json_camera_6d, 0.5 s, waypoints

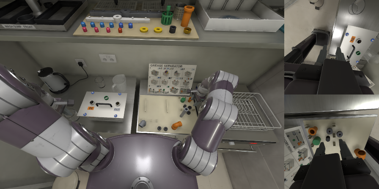R 426 60 909, -1 57 82, 9 82 -56, 48. L -390 120 573, 0 55 84, 3 -84 55, 32. Base. Camera 901, 0 -55 -83
{"right": {"position": [0.426, 0.060, 0.909], "rotation": [0.996, -0.070, 0.059, 0.091, 0.821, -0.564], "gripper": 0.048}, "left": {"position": [-0.390, 0.120, 0.573], "rotation": [-1.000, -0.021, 0.014, 0.025, -0.836, 0.548], "gripper": 0.032}, "base": [0.000, 0.000, 0.000]}

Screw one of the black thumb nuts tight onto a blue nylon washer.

{"right": {"position": [0.433, 0.098, 0.982], "rotation": [0.992, -0.106, 0.071, 0.128, 0.826, -0.549], "gripper": 0.048}, "left": {"position": [-0.389, 0.120, 0.573], "rotation": [-1.000, -0.020, 0.014, 0.025, -0.835, 0.549], "gripper": 0.032}, "base": [0.000, 0.000, 0.000]}
